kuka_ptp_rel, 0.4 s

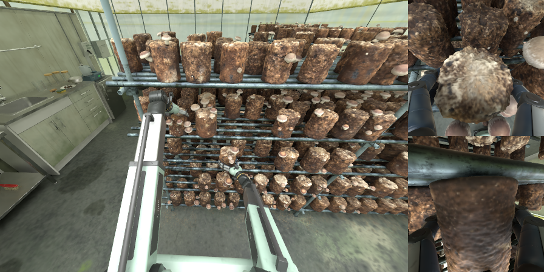R joints 9 59 127 -60 39 -41, 733 -146 909, 90 41 -14, -41 91 0, 116, tips 0 -68 146, 12 65 148, -12 64 148. L joints 5 115 157 10 -71 78, 743 189 1291, 70 -10 -71, -14 -99 0, 104, tips 0 60 147, 12 -61 147, -12 -63 147. Torso joints 715. Camera 46 4 1697, 78 3 -63, 4 -100 0

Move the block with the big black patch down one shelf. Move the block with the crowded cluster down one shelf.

R: PTP_REL {A1 -3.59, A2 0.39, A3 -14.5, A4 1.95, A5 -1.84, A6 -1.42}
R: GRIP(100.5)
L: PTP_REL {A1 0.64, A2 1.56, A3 -7.9, A4 0.40, A5 -1.57, A6 -0.34}
L: GRIP(89.4)
L: SET_thumb({thumb_x 0.0, thumb_y -3.5, thumb_z -2.5})
L: SET_index({index_x 0.0, index_y 2.3, index_z -1.4})
L: SET_middle({middle_x 0.0, middle_y 3.3, middle_z -1.6})
